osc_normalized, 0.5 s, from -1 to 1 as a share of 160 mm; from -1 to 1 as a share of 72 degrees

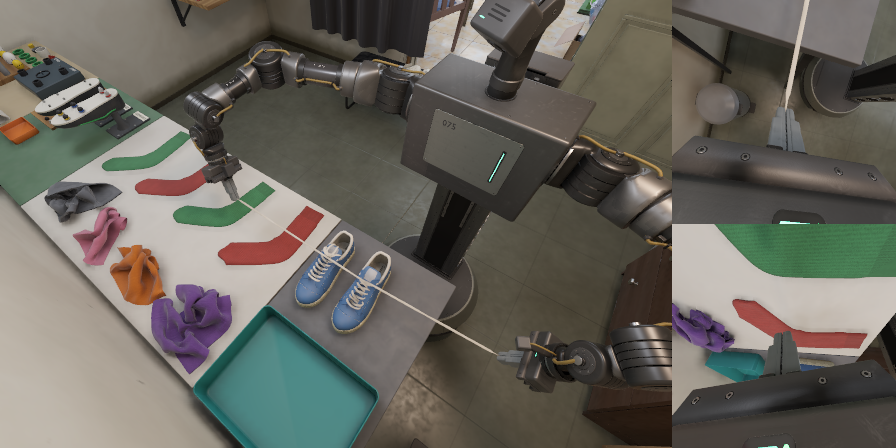R 508 -557 135, 19 43 -88, -96 -10 -26, 0. L 419 322 127, 5 -40 -91, -99 -10 0, 0. Base. Camera 767 148 920, -41 -39 -83, -65 76 -4

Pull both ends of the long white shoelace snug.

[0.009, -0.039, 0.005, 0.000, 0.000, 0.000, 1.00, -0.005, 0.037, -0.001, 0.000, 0.000, 0.000, 1.00, 0.000, 0.000, 0.000]
